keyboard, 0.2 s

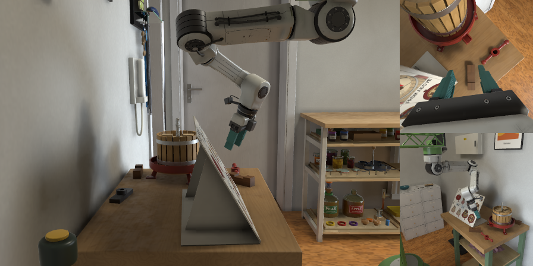R 118 261 1303, -32 91 26, 55 -4 83, 55. Base. Camera 410, 0 17 99, 100 1 0

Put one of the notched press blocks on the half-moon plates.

> d30 f31 s17 k2 e5 j1
